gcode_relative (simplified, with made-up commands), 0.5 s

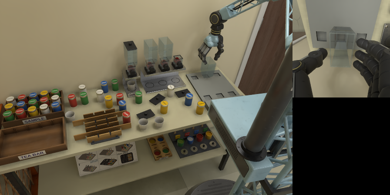R 797 -75 162, 0 0 -100, -4 100 0, 65, tips 0 -45 176, 30 43 178, 0 43 178, -30 43 179. Base. Camera -402 600 962, 73 -15 -66, -19 -98 1

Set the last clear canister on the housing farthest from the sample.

G91 G1 X0.2 Y0.6 Z-12.7 A0.0 B0.0 C0.0 S39.2
M100 (thumb) 0.0 12.9 0.1
M100 (index) 0.0 -12.4 0.1
M100 (middle) 0.0 -13.1 0.1
M100 (ring) 0.0 -12.3 0.1
